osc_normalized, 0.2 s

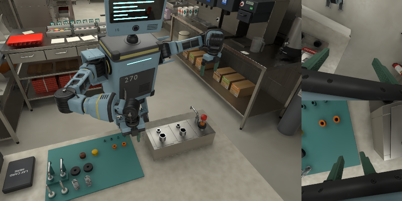R 481 -249 145, 0 0 -100, 22 97 0, 40. L 341 384 296, 0 0 -100, 0 100 0, 110. Base. Camera 1089 -547 906, -67 44 -60, 54 84 2

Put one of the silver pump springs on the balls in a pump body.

[0.028, -0.280, -0.035, 0.000, 0.000, 0.000, 0.27, 0.000, 0.000, 0.000, 0.000, 0.000, 0.000, -1.00, 0.000, 0.000, 0.000]
